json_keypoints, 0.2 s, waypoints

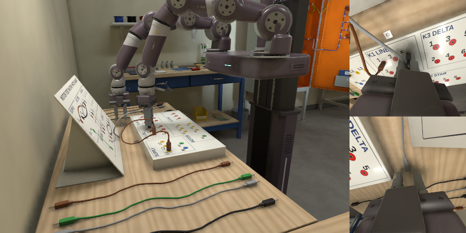R 550 -240 858, 0 0 -100, 100 -7 0, 30. L 453 -41 886, 0 1 -100, -49 -87 -1, 12. Base. Camera 635 876 1210, -29 -90 -31, -95 32 -3
{"right": {"points": [549.8, -239.1, 978.3, 524.9, -237.8, 858.3, 575.2, -241.4, 858.4]}, "left": {"points": [453.0, -41.8, 1006.0, 444.7, -54.6, 885.9, 460.3, -26.9, 886.1]}, "base": [0.0, 0.0, 0.000]}

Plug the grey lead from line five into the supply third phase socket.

{"right": {"points": [550.8, -243.4, 958.5, 525.8, -242.3, 838.5, 576.1, -245.3, 838.5]}, "left": {"points": [452.8, -41.8, 995.3, 447.5, -49.3, 875.3, 457.3, -31.9, 875.4]}, "base": [0.0, 0.2, 0.000]}
